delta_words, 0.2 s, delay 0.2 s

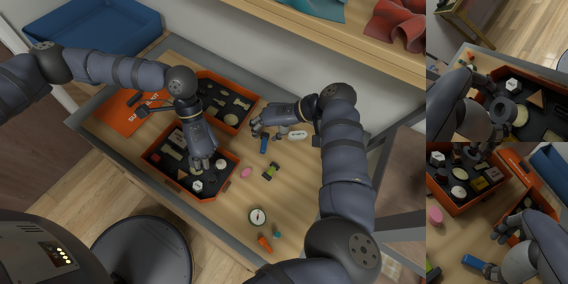R 183 554 310, 0 100 -1, -96 0 29, 39, tips 15 20 125, 24 73 125, 7 74 125, -10 40 66, -21 39 60. L -23 553 230, 0 100 0, -44 0 90, 35, tips 15 -20 124, 24 -70 125, 6 -70 125, -10 -41 58, -22 -41 52. Base. Camera 642, 4 89 46, 100 -4 0

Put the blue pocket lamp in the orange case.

R right 10 down 25 away 2 ccw 4 open 1t500500500i500500500m500500500r500500500l500500500 L right 1 down 29 near 3 tipaway 0 close 15t501493499i499505499m500502499r500500500l500500500 B500500500
